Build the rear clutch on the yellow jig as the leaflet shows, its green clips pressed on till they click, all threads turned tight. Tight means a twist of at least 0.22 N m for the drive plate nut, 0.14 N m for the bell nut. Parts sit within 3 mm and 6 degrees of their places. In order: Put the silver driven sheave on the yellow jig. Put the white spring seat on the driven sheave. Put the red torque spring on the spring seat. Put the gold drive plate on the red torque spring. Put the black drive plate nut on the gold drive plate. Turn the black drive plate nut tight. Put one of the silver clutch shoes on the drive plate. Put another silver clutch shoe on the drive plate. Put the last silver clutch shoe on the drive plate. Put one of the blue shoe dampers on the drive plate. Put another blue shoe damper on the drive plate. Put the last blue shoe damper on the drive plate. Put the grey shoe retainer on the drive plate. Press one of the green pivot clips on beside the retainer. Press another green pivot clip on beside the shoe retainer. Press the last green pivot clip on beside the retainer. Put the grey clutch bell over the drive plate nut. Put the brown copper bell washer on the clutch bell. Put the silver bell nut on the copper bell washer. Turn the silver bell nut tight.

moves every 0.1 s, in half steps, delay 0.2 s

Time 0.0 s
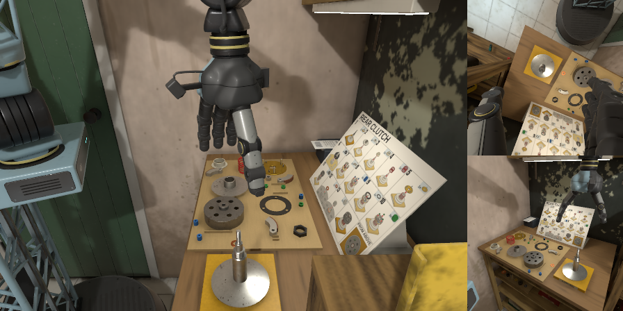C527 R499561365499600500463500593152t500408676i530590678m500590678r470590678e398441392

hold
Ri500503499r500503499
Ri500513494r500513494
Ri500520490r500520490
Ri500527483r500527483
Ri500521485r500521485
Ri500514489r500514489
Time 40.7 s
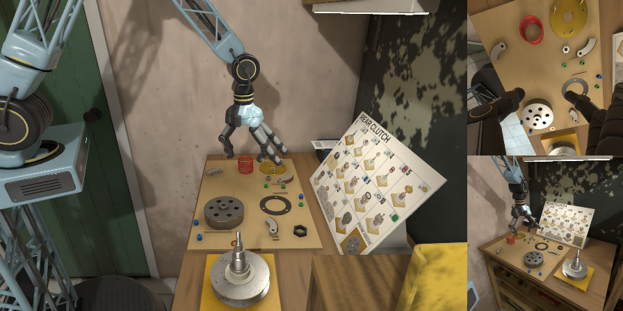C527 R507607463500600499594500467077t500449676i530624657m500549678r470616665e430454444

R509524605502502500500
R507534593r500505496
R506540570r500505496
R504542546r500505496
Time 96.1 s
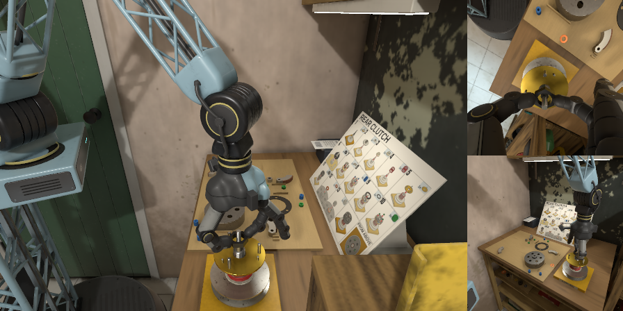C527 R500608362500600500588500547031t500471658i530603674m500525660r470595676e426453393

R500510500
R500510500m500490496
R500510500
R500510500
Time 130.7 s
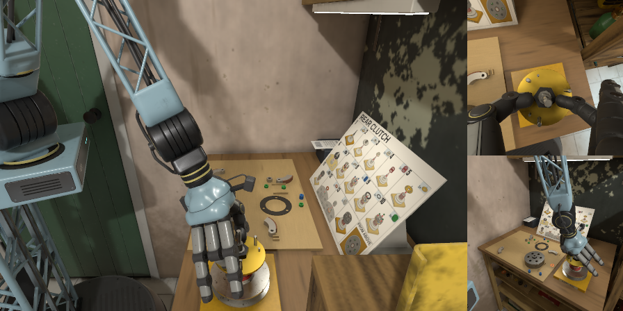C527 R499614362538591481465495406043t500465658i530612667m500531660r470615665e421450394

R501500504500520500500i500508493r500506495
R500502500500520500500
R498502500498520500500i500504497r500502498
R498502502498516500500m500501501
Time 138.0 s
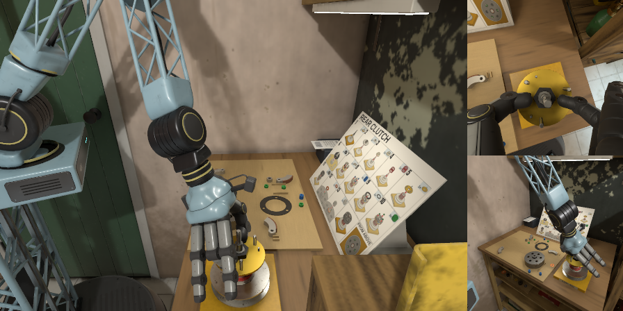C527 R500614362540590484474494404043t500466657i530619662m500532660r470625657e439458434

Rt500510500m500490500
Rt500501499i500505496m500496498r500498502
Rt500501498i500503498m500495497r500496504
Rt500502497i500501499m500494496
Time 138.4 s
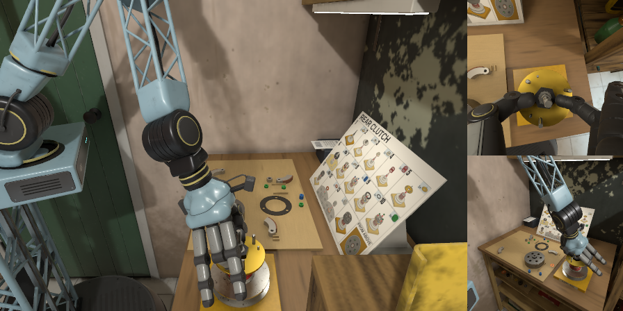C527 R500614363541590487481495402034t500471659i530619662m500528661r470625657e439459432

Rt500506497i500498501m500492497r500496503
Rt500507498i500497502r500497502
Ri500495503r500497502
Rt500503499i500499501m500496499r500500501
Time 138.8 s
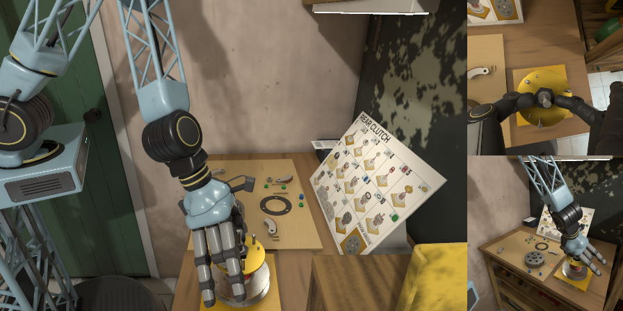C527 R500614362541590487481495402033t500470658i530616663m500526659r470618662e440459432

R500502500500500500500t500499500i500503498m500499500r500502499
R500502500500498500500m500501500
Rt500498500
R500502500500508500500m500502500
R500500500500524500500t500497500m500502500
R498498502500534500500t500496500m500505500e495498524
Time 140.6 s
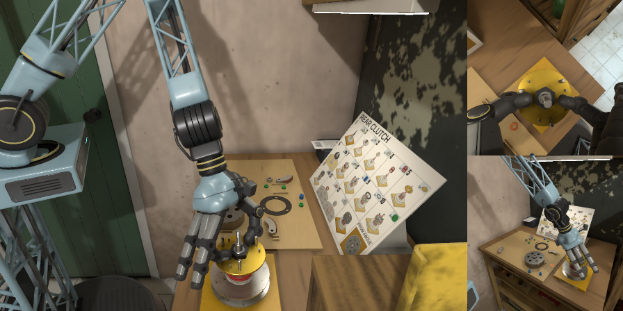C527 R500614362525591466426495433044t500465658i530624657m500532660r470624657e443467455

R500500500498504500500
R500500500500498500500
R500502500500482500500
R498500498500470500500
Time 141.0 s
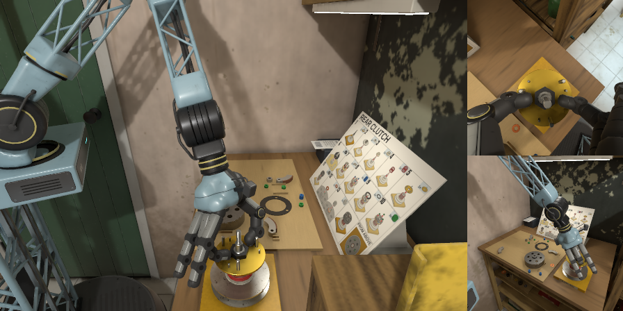C527 R500614362523590464423495436044t500465658i530624657m500532660r470624657e444469458

R495498495500466500500
R498498500500468500500e473460418
R498498500500466500500
R500500498500464500500
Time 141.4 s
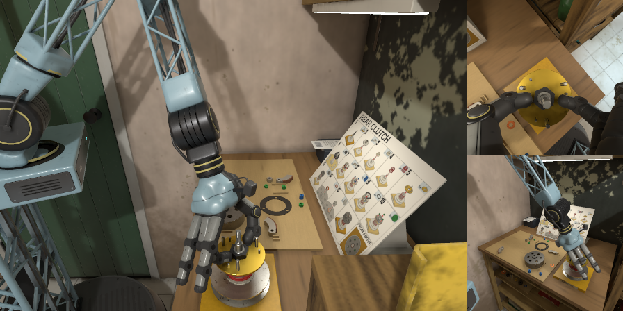C527 R500615362530590469437495423043t500466658i530624657m500532660r470624657e438459439

R499500496500462500500
R500500498500460500500
R500500498500460500500m500501500
R500498498502462500500t500501500
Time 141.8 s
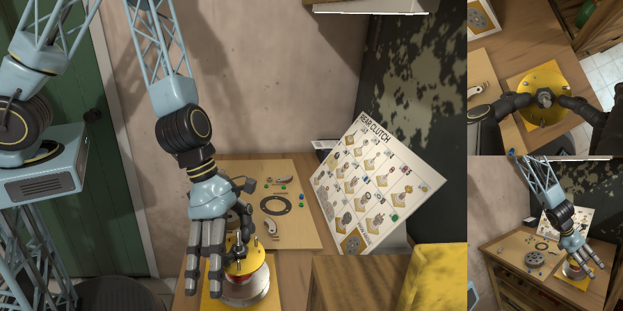C527 R500614362536590477458494409043t500466658i530624657m500532660r470624657e438458435

R500500498502470500500t500505500m500497500
R500502498t500508500m500493500
R498504500t500511500m500490500
Rt500499500m500501500
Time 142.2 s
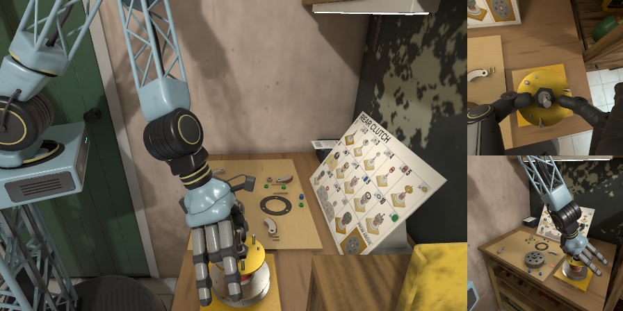C527 R500614362541590487481495402040t500468658i530624657m500530659r470624657e439459432

R500502498t500503498i500497503m500494497r500498502
Rt500509494i500494505m500484491r500494505
Rt500516492i500492506m500476488r500493506
Ri500492506m500478489r500492506
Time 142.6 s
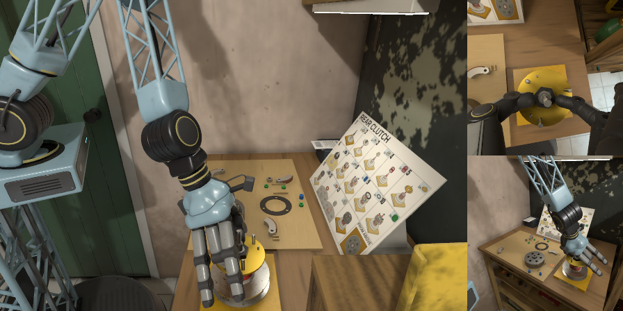C527 R500615362541590488481495402034t500470658i530623658m500527659r470624658e440459432

Rt500518492i500492506m500476489r500492506
Rt500513495i500496503m500482493r500496503
Rt500504498i500502499m500495498r500502498
Rt500499500i500505496m500500499r500505496
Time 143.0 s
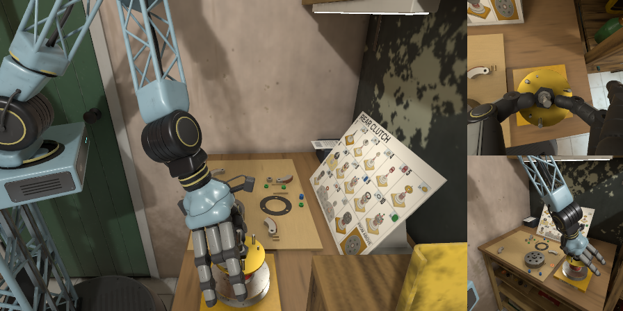C527 R500614362541590488481495402033t500470658i530613666m500526659r470614666e439459432

R500502500500498500500m500501500
R500500500500500500500t500498500m500502500r500503498
R500498500500512500500
R500498502500524500500t500496500m500504500
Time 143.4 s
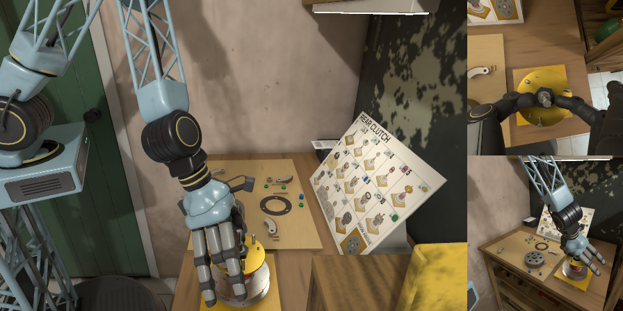C527 R500615362541590488482495402034t500469658i530617663m500527658r470618663e440459432

R501498504500530500500t500496500m500503500
R500498502500532500500i500502499r500501499
R500498502500532500500t500499500i500504497m500502501r500503497
R500500502498532500500i500505496r500504496
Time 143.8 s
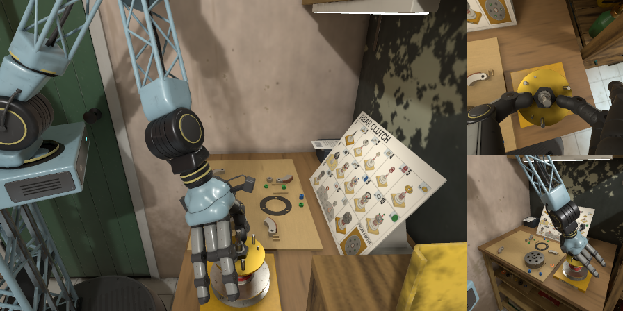C527 R500614362538590482466495406041t500466658i530617662m500530659r470619662e438458434

R500500502498532500500i500504496m500502501r500504496
R500500502500532500500i500503497e498500511
R502500500500530500500i500502498r500502499
R502502502500530500500e520528561
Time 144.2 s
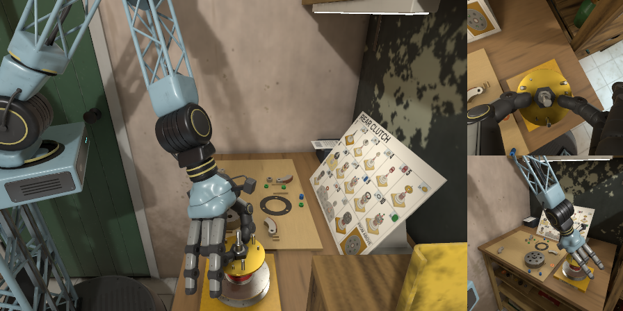C527 R500614362533590472443495418044t500465658i530623658m500532660r470623658e437457436

R502502502500530500500i500501500
R500500502500530500500
R500498500500522500500
R500500500498514500500
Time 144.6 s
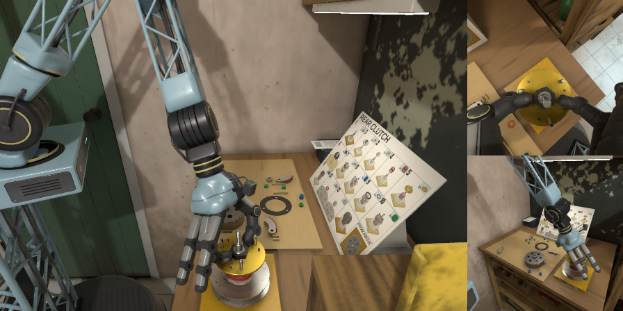C527 R500614362527591467429495429044t500465658i530625656m500532660r470625657e441464450

R500500500498508500500e513526540
R500502500500506500500e513526538
R502500500500504500500e510518524
R500500498500500500500e502502502
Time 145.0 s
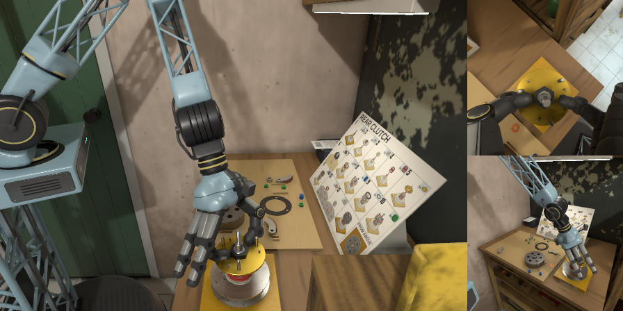C527 R500614362523590464423495437044t500465658i530625657m500532660r470624657e444470459

R500500500500486500500e486470456
R498502500500472500500
R497498497500466500500
R497498497500466500500
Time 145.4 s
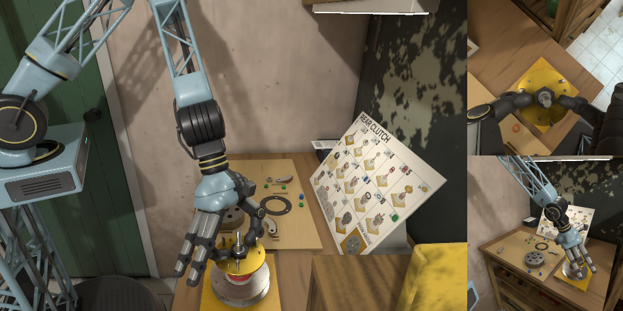C527 R500615363525590465426495433044t500465658i530625657m500532660r470624657e442465452

R498498500500466500500e482472437
R500498498500466500500
R500500500500464500500
R500500498500462500500
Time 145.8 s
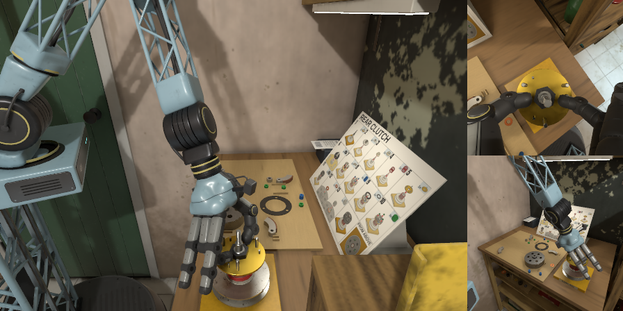C527 R500614362533590472444494417044t500465658i530625657m500532660r470624657e438458438

R497500497500460500500
R499500496502460500500
R500500498502464500500t500504500m500498501
R500502498500478500500t500508500m500495501
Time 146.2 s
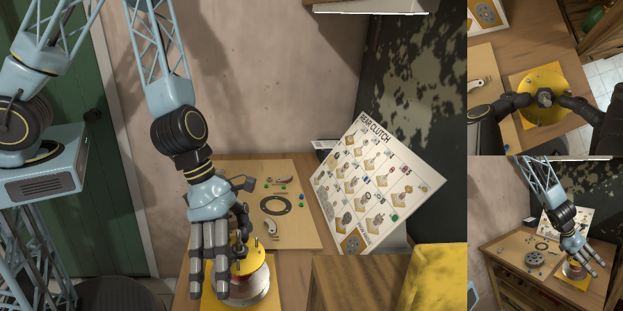C527 R500614362539590481468494405044t500465658i530625657m500532660r470624657e440459436

Rt500510500m500491500
R500502502t500507500m500489500
Rt500501498m500497498
Rt500507496i500497503m500487493r500497503
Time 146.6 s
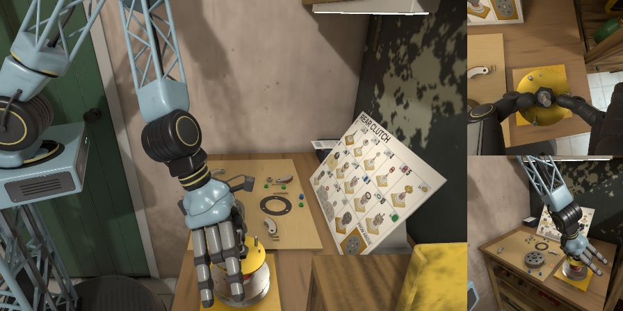C527 R500614362541590487481494402034t500471659i530625657m500528661r470624657e440459434

Rt500514492i500493506m500479487r500493506
Rt500516492i500491507m500477488r500491508
Rt500518491i500492506m500475487r500492506
Ri500492506r500491506
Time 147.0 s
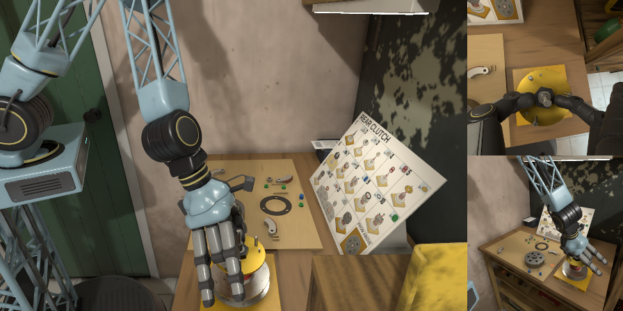C527 R500614362541590487481495402033t500470658i530620661m500526659r470620661e440459434

R500502500500510500500t500518491i500492505r500494504
R500502500500524500500i500492505
R500502502500534500500i500492505r500502499
R500502502500538500500i500492505
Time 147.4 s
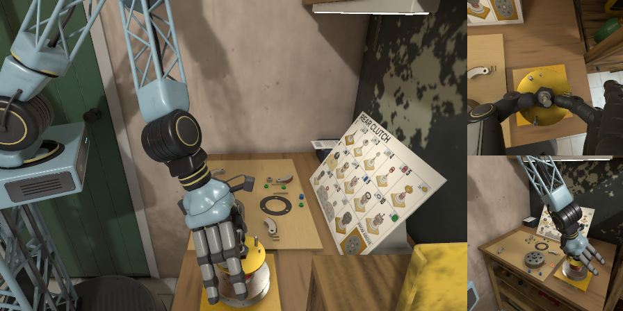C527 R500614362540590485474495404033t500470658i530608669m500526659r470605672e440459435

R500502502500538500500i500492504e496500519
R500502502500538502500
R500502502500536502500i500496502
R500502502500534500500i500496502e506508527
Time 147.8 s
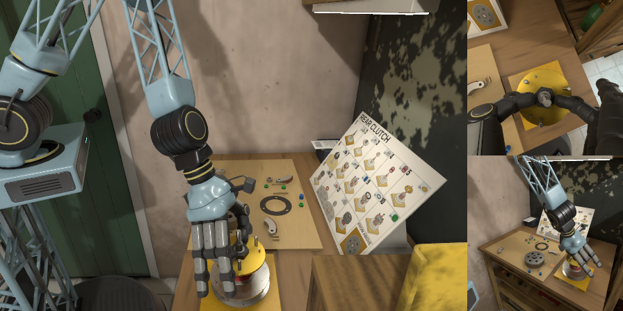C527 R500614362536590476453495412033t500470659i530600674m500526659r470607671e438459438

R500504502500534500500e520528563
R502504502500534500500e531546591
R502502502498530500500
R502502502498520500500
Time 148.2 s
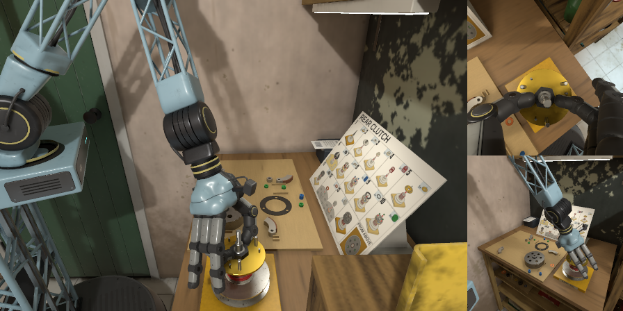C527 R500614362529591469434495425033t500470659i530595676m500526659r470607671e441463448

hold
hold
hold
R500500500500500500500
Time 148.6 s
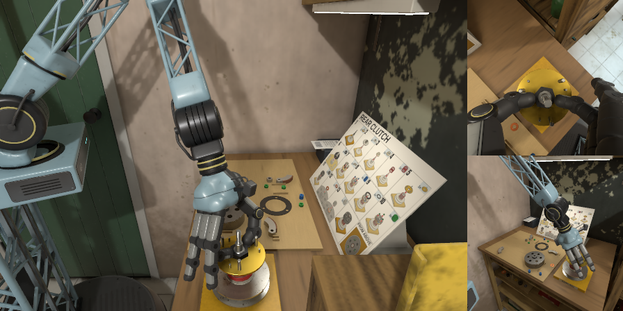C527 R500614362525591466426495433033t500471659i530595676m500526659r470607671e443467456

hold
hold
hold
Rt500513493m500482492
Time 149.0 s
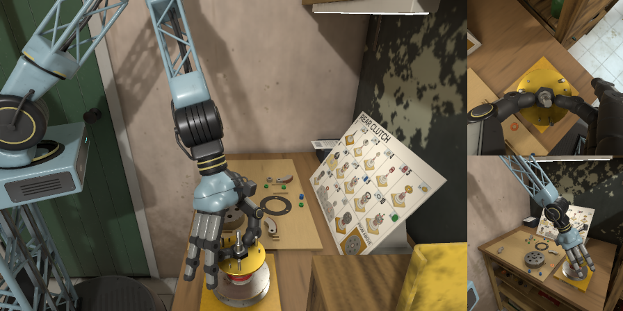C527 R500614362525591466426495433033t500471659i530595676m500526660r470607671e443467456

Rt500504498m500494498
R500502500500498498500t500499500m500500501
R500502500500496498500m500501500
R500500500500486500500t500498500m500501500
R500500500500474502500t500498500m500502500
R498498498500468500500t500496500m500504500
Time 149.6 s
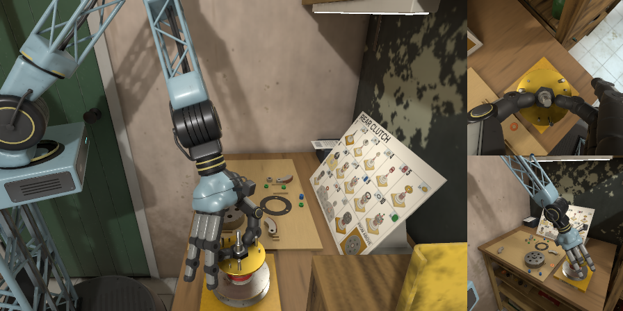C527 R500614363526590466429495430035t500470659i530595676m500528660r470607671e442465451

R497498497500468500500t500495500i500511494m500505500r500506495
R500498498500466500500i500517491m500504500r500511491
R500500502502464500500t500498499i500522486m500502500r500509493
R500500498502466500500i500516489r500509493
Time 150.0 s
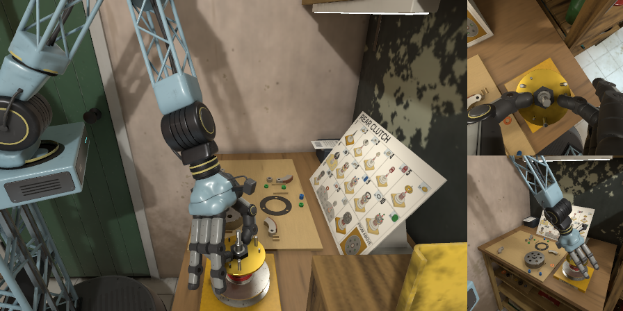C527 R500614363533590473447494416044t500465658i530604672m500533660r470609669e437458437

R499500496500466500500i500512491r500514488
R500500498500466500500i500507494r500513489
R500500498500468500500t500503500i500504496m500499500
R500500498500478500500t500507500m500496500r500507494
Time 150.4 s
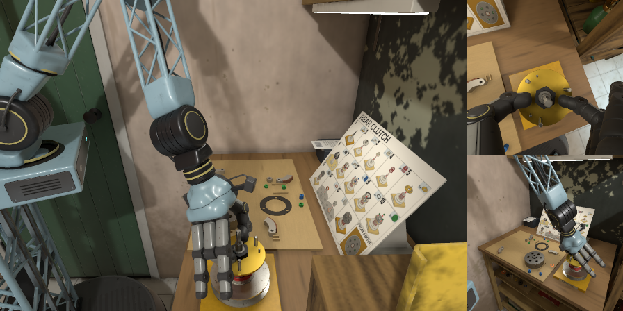C527 R500614363539590482468494405045t500465657i530622659m500533660r470618663e438458434

R500502500t500510500m500492500
Rt500511500m500490500
Rt500499500m500499500
Rt500503497i500503498m500493496r500498501
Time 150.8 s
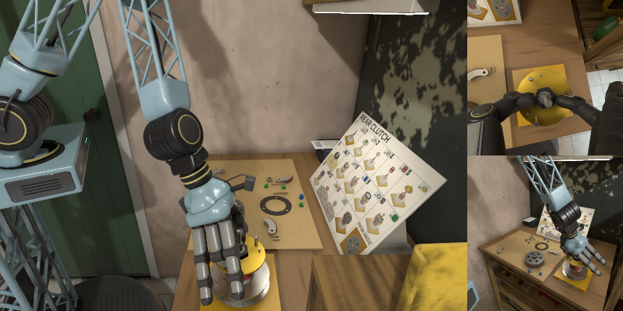C527 R500614363540590486478494403032t500472658i530620661m500527660r470624658e439458433

R500504498t500509494i500499500m500483490r500495505
Rt500514492i500495504m500477487r500492507
Rt500514493i500492506m500478488r500492506
Rt500517493i500492506m500475488r500492506
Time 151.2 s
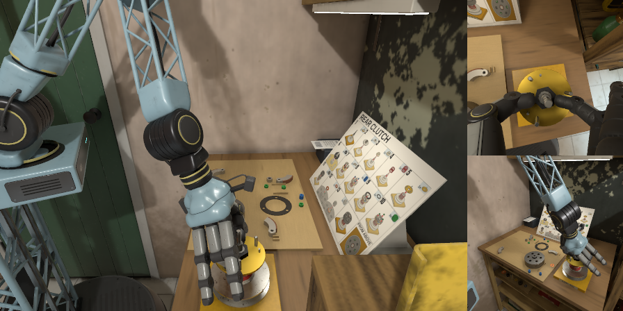C527 R500615363540590486478495403031t500471657i530618662m500526659r470619662e439459433

R500500498500504500500i500492506r500493505
R500502498500512500500i500492505r500492505
R502504498500518500500i500493504
R502504498500522500500i500496502m500476487r500495503
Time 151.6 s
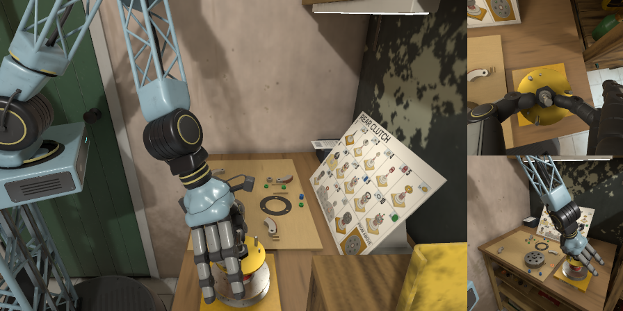C527 R499614363540590485474495404030t500472657i530609670m500525660r470609669e439458433

R502502498500522500500i500495503r500494503
R502502500500522500500i500494503
R502502500498522500500r500495502
R502502500498522500500r500495502
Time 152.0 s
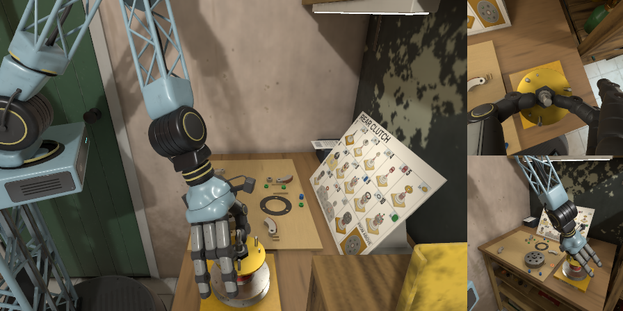C527 R500614363537591479458495409029t500472657i530600674m500524659r470601674e438458435

R502502500500522500500i500497501r500495502
R502502498500522500500
R502502498500524500500i500497501r500497501
R502502498498524500500
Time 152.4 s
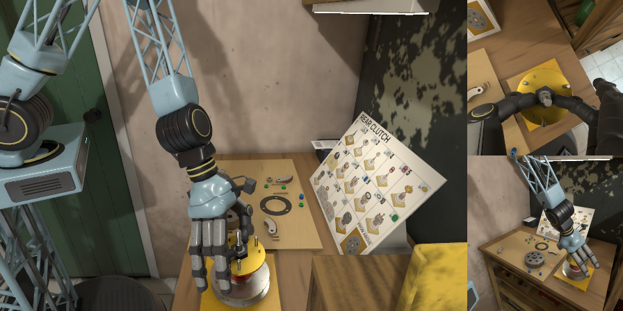C527 R500614363533591474447495415029t500473657i530597676m500524659r470596676e437457435

R502502498498522500500
R502504500498522500500
R502504500500522500500
R502504500500524498500
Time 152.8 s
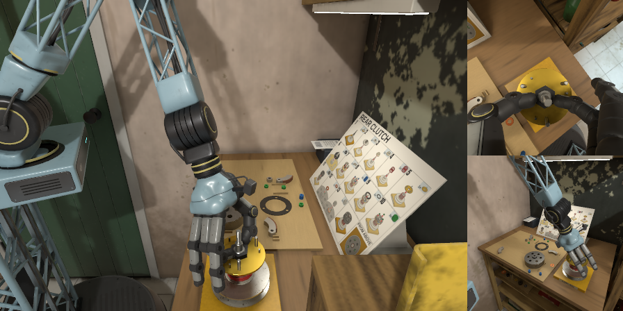C527 R500614363529591469435495424028t500473657i530595676m500524659r470594676e439459441

R502504498500520498500
R502504498498512500500
hold
hold
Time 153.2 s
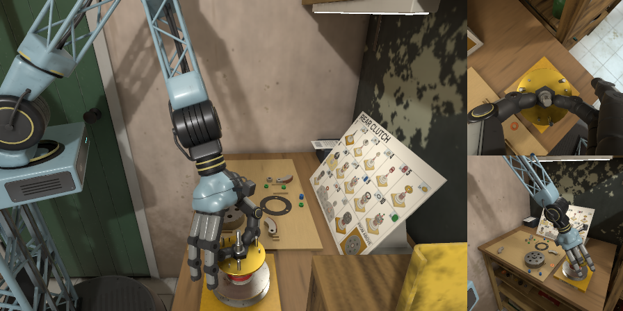C527 R500614363525591466426495433028t500473657i530595676m500524659r470594676e442465452

hold
R500500498500500500500
hold
hold
